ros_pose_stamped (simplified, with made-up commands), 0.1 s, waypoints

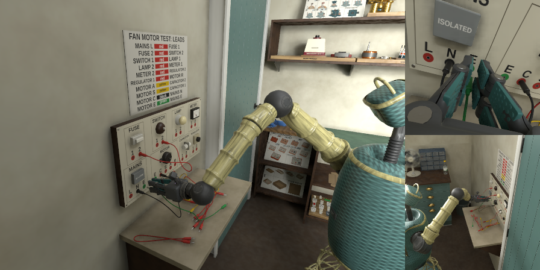R 945 108 961, 92 -34 -18, -34 -94 0, 11. Base. Camera 617 921 1500, 15 -93 -34, -99 -17 2
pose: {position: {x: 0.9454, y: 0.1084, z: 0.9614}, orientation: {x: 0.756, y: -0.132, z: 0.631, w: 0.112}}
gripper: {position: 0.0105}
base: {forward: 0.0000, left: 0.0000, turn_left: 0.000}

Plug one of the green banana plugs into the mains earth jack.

pose: {position: {x: 0.9464, y: 0.1073, z: 0.9608}, orientation: {x: 0.759, y: -0.134, z: 0.627, w: 0.114}}
gripper: {position: 0.0000}
base: {forward: 0.0000, left: 0.0000, turn_left: 0.001}
